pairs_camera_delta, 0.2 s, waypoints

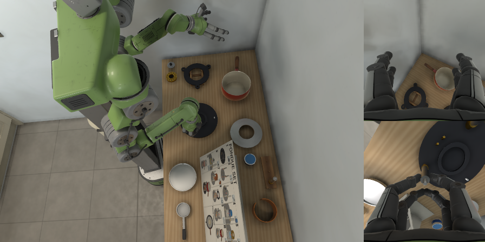R 57 44 1261, 11 39 92, 62 -75 24, 10, tips 18 -11 146, 18 15 145, -18 4 145, -18 -5 145. L 152 -439 1126, 78 -18 61, 48 78 -40, 126, tips 18 74 147, 18 -74 147, -18 -74 147, -18 74 147. Base. Camera 2040, -11 -39 -91

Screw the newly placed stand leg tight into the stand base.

R: position x=-6 y=+4 z=-1 rotation rx=+3.2 ry=+11.0 rz=+25.8 grip=-10 thumb thumb_x=+1 thumb_y=+26 thumb_z=-15 index index_x=+0 index_y=-36 index_z=-21 middle middle_x=+0 middle_y=-34 middle_z=-25 ring ring_x=+0 ring_y=+34 ring_z=-25 | L: position x=+0 y=+0 z=+0 rotation rx=-0.1 ry=+0.3 rz=+0.2 index index_x=+0 index_y=+0 index_z=+0 | base forward=-1 left=+0 turn_left=+0.0
